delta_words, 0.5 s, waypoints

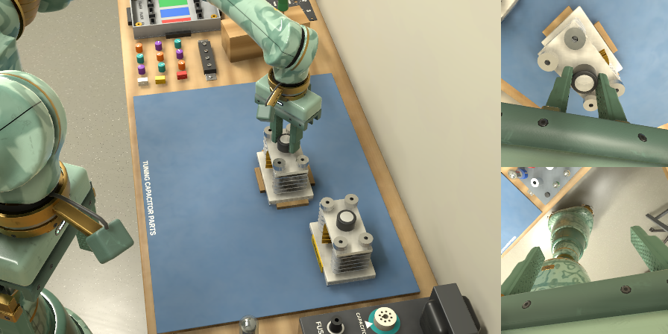R -178 556 362, 0 100 0, -30 0 -95, 110. L 63 891 897, 0 100 0, -75 0 66, 30. Base. Camera 1864, 0 73 68, 100 0 0

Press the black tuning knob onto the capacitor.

R right 0 L down 13 tipaway 0 close 29 B500500500
